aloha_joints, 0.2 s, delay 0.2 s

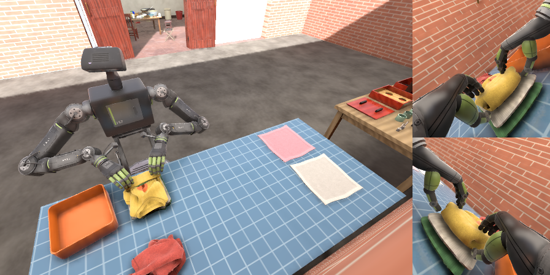R joints 33 56 -52 140 4 -50 59, 436 -99 855, 54 29 -79, 69 37 62, 46, tips 15 17 124, 21 77 125, 4 77 125, -13 77 121, -28 79 109. L joints 34 39 -54 139 3 -62 50, 433 31 860, 53 -31 -79, -69 39 -61, 46, tips 15 -16 124, 21 -77 125, 4 -77 125, -13 -78 122, -28 -79 109. Torso joints 282. Base. Camera 1053 -19 1607, -65 35 -68, 48 88 0
[0.596, 0.676, -0.935, 2.420, 0.045, -1.089, 0.871, 0.48, 0.015, -0.016, 0.124, 0.021, -0.077, 0.125, 0.004, -0.077, 0.125, -0.013, -0.078, 0.122, -0.028, -0.079, 0.109, 0.575, 0.981, -0.912, 2.452, 0.065, -0.878, 1.028, 0.48, 0.015, 0.017, 0.124, 0.021, 0.077, 0.125, 0.004, 0.077, 0.125, -0.013, 0.077, 0.121, -0.028, 0.079, 0.109, 0.282, 0.000, 0.000, 0.000]

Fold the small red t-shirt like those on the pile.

[0.682, 0.658, -0.919, 2.429, 0.180, -1.202, 0.850, 0.92, 0.015, 0.006, 0.124, 0.021, -0.098, 0.125, 0.004, -0.099, 0.126, -0.013, -0.097, 0.122, -0.028, -0.099, 0.105, 0.686, 0.989, -0.919, 2.466, 0.240, -0.963, 0.976, 0.93, 0.015, -0.007, 0.125, 0.021, 0.098, 0.125, 0.004, 0.099, 0.125, -0.013, 0.098, 0.121, -0.028, 0.099, 0.105, 0.282, 0.000, 0.000, 0.000]
